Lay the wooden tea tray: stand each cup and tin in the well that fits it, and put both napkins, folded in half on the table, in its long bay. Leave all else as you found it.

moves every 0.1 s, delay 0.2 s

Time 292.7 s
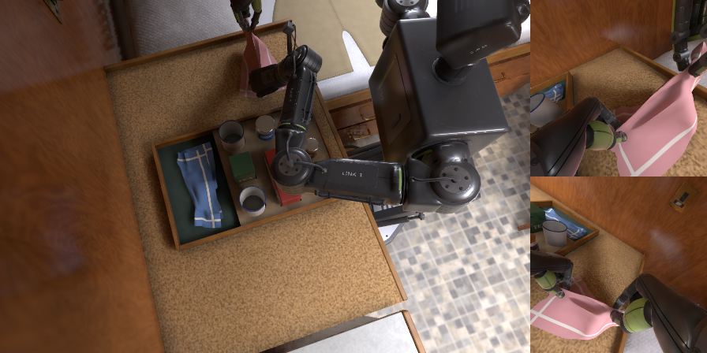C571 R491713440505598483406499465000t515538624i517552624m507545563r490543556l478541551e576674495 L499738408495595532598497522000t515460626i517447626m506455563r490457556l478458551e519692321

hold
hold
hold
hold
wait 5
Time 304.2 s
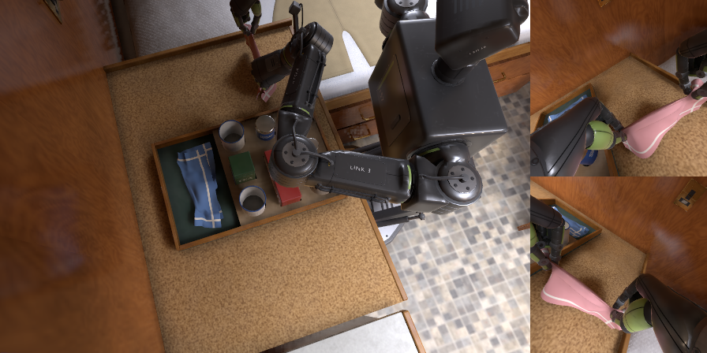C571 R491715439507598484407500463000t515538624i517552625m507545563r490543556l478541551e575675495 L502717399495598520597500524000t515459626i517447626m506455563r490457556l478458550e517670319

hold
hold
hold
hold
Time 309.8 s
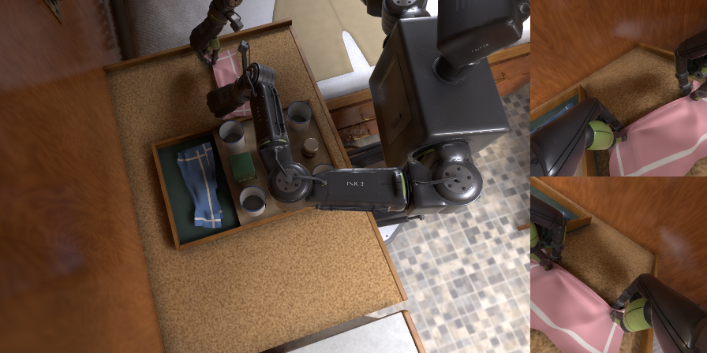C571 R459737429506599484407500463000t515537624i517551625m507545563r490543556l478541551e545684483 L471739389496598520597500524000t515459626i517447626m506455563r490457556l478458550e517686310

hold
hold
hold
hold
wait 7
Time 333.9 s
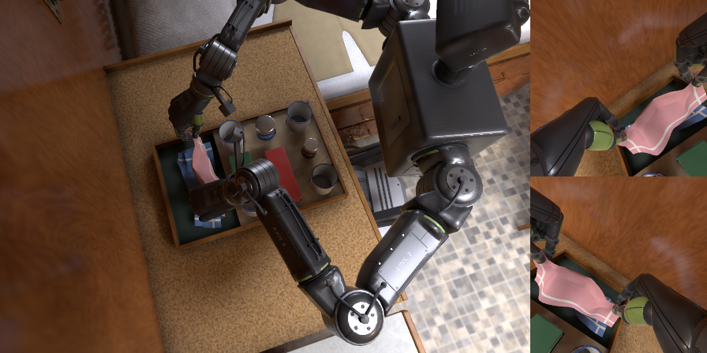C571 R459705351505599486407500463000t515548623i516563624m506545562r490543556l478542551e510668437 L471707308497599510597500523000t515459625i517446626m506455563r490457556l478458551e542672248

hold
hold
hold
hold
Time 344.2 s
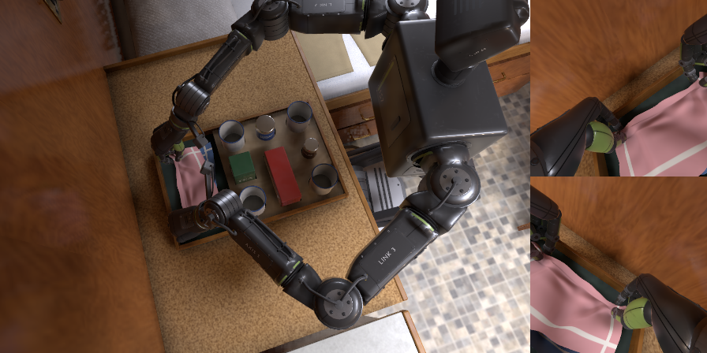C571 R440734346505599487407500463001t515537624i516562625m507544571r490542561l479539555e508684423 L453736302497599510597500524000t515462624i516443626m506456571r490460561l478460555e537685253

R497497499t500498500m500500502r500500502l500500502 L496496499t500502500m500500502r500500502l500500502
R497494500r500500502 L497494500i500500501m500500502r500500502
R498485500r500500502 L499485500r500500502
R500476501e499486499 L500476500501500500500i500501500m500501501r500500502l501500501
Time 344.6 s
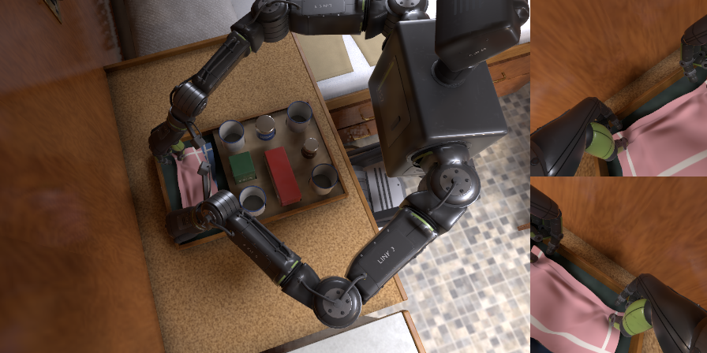C571 R438733345505599487407500463006t515531624i515562625m507543574r490541564l478539559e507684421 L451735301498599510597500524008t515469624i515437625m506456573r490460564l478460558e537685254

R502465502499500500500r500499501e499481502 L502465500503500501500
R504459505498500499500e500481506 L506458500504500501500
R510458513e501482516 L516457495l500501501
R516462523500499500500e504483527 L527461490501501500500
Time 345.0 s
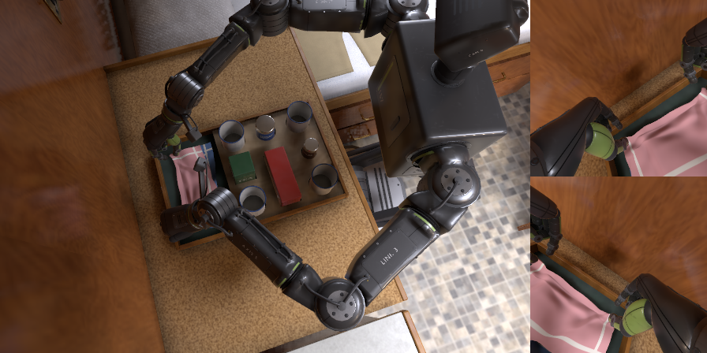C571 R438720346506599486407500463006t515531624i515562625m507543574r490540566l478539559e507677422 L452722301497599514597500524006t515469624i515438625m506456574r490460566l479460559e538680252

R522471534502499501500 L538469486499502500500
R526479540504498501500 L545477483496502499500
R527482543504498501500 L546481481495502499500
R527484543504498501500 L546482481495502498500
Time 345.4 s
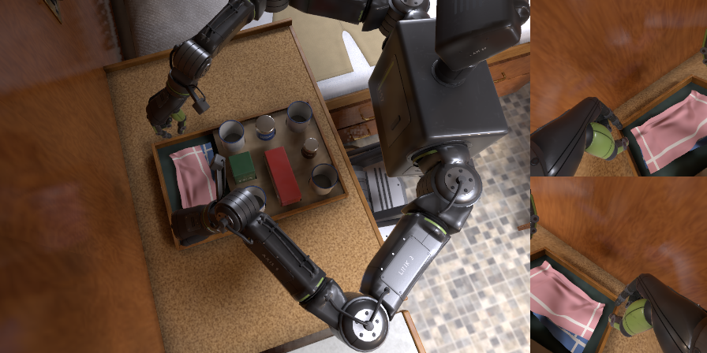C571 R447707359504599488408499462006t515531624i515562625m507543574r490540566l478539559e510670438 L467708295497599512597501522006t515469624i515438625m506456574r490460566l478461560e548674243

R527484542504498501500 L546482481495502498500
R527483542505498501500e520490536 L546482482495502498500
R527484541505498501500e521490533 L546482482496502498500
R525485538504498501500e522493531 L543483483496502499500
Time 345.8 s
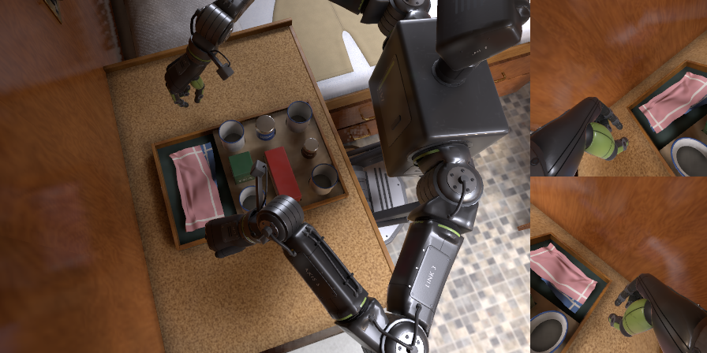C571 R458700378501600495409499459006t515531624i515562625m507543574r490540566l478539559e518667456 L486700287498600506598501520006t515469624i515438625m506456574r490460566l478461560e562671234

R520488530503498500500 L534487486496502499500
R514491522502498500500 L524491490
R507496512 L512495495
L504498498499500499500
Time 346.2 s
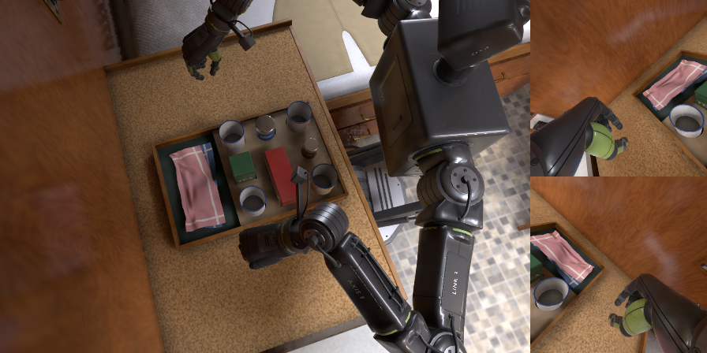C571 R466695391500600499410499457006t515531624i515562625m507543574r490540566l478539559e526665467 L501695281499600501599501517006t515469624i515438625m506456574r490460566l478461560e575670230

hold
hold
hold
hold
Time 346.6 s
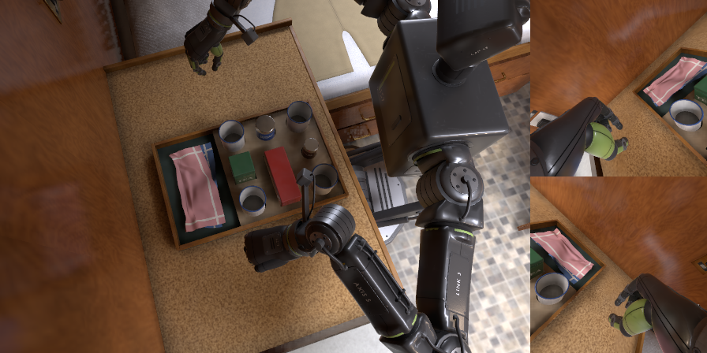C571 R467695392500600499410500457006t515531624i515562625m507543574r490540566l478539559e527665467 L502695280500600500599500517006t515469624i515438625m506456574r490460566l478461560e575670230

hold
Rt500496500i500504500 Lt500504500i499496500
Rt500484500i500516500 Lt500516500i499484500
Rt500473500i499527500 Lt500527500i499472500
Rt500466500i499534500 Lt500534500i499465500
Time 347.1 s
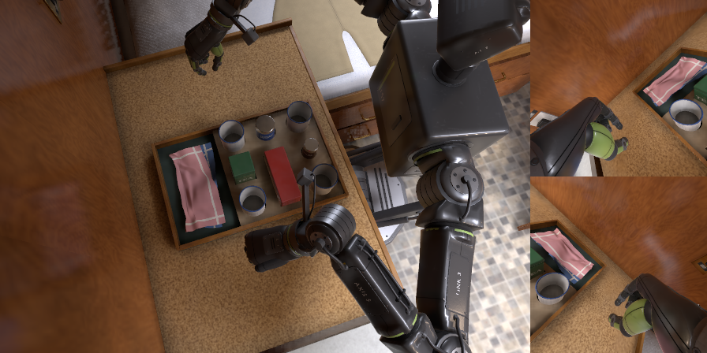C571 R467695392500600499410500457010t515529624i515564625m507544574r490540566l478539559e527665467 L502694280500600500599500517010t515471624i515436625m506456574r490460566l478461560e575670230

Rt500473499i500525499 Lt501527499i501474499
Rt500484498i501516497 Lt500516498i501485497
Rt500493498i501506498 Lt500507498
hold
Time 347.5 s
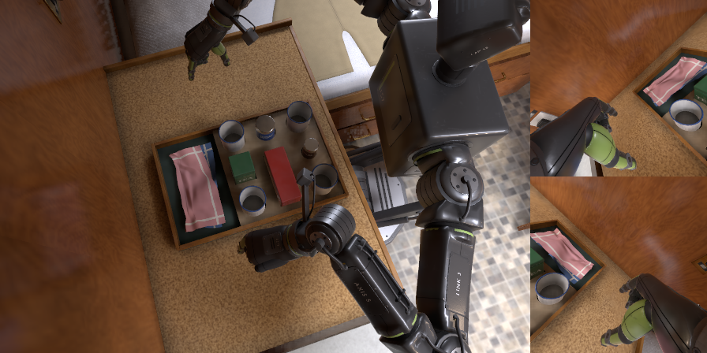C571 R467695392500600499410500457065t515493624i515601625m507544574r490540566l478539559e527665467 L502694280500600500599500517065t515507624i515398625m506457574r490460566l478461560e575670230

hold
hold
hold
hold
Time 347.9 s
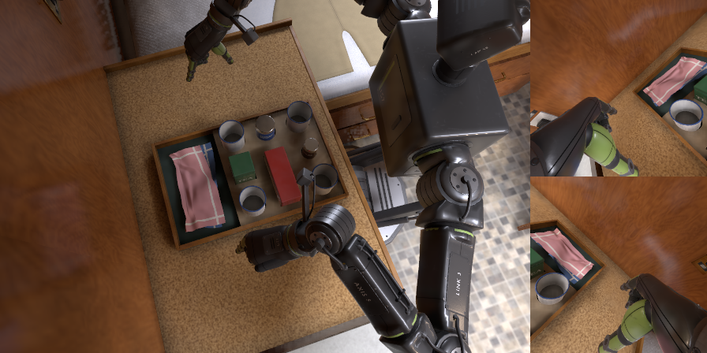C571 R467695392500600499410500457070t515488623i515603625m507544574r490540566l478539559e527665467 L502694280500600500599500517069t515512623i515399625m506457574r490460566l478461560e575670230

hold
hold
hold
hold
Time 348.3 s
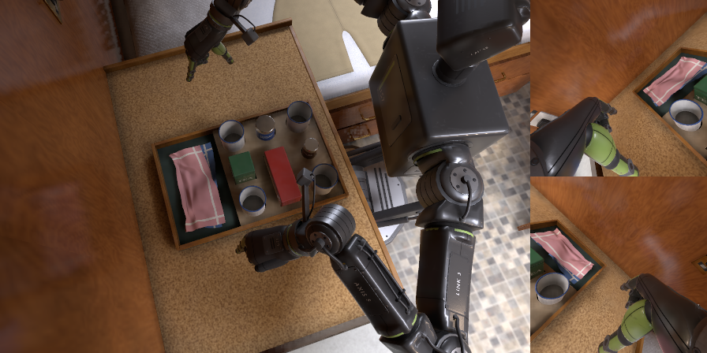C571 R467695392500600499410500457070t515488623i515603625m507544574r490540566l478539559e527665467 L502694280500600500599500517069t515512623i515399625m506457574r490460566l478461560e575670230

hold
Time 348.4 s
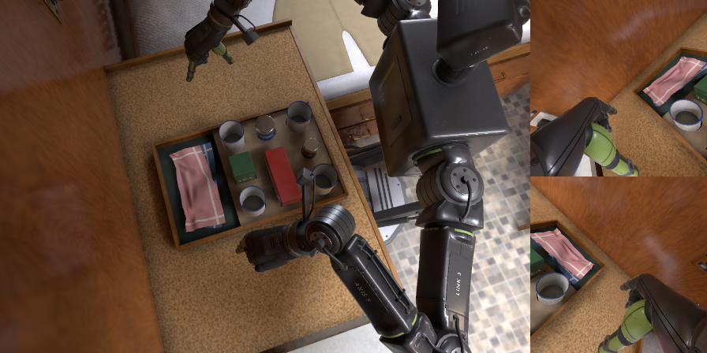C571 R467695392500600499410500457070t515488623i515603625m507544574r490540566l478539559e527665467 L502694280500600500599500517069t515512623i515399625m506457574r490460566l478461560e575670230

hold
hold
hold
hold
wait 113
done
